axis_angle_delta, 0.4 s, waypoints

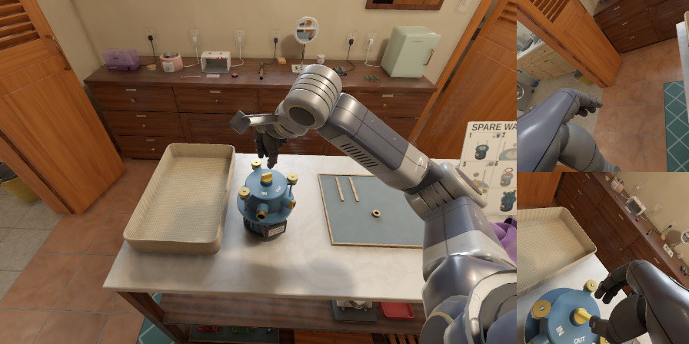R 506 -112 274, 1 1 -100, 99 14 1, 24, tips 15 27 124, 23 66 125, 6 66 125, -10 40 66, -21 39 59. L 378 441 308, 0 0 -100, -94 -35 0, 96, tips 15 12 123, 21 -106 124, 4 -106 125, -13 -107 122, -28 -104 102. Base. Head -12 45. Camera 100 -3 643, 70 -15 -70, -21 -98 1

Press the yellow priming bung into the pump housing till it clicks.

right position: -1.6 -4.6 2.2; rotation: -0.01 0.06 1.00 5.6; gripper: 2.4; thumb: 0.0 0.0 0.0; index: 0.0 0.0 0.0; middle: 0.0 0.0 0.0; ring: 0.0 0.0 0.0; little: 0.0 -0.1 -0.1
left position: 0.0 0.0 0.0
base: 0.0 0.0 0.0
